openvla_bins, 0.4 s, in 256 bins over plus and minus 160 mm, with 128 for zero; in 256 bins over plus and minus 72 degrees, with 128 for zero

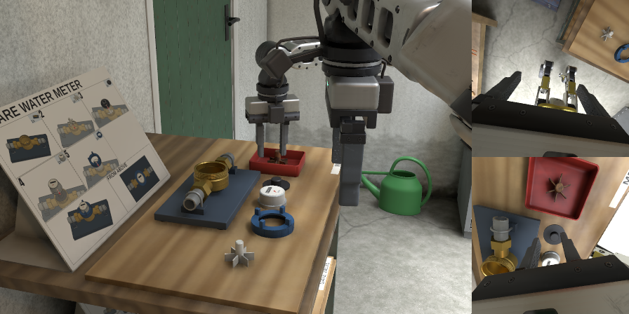R 80 -15 1211, 1 93 38, 98 -8 16, 40. L 127 18 637, 1 93 37, 10 -37 92, 110. Base. Camera 526, -1 -93 -37

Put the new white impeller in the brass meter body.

111 152 60 128 128 128 92 128 128 128 128 128 128 255 128 128 128
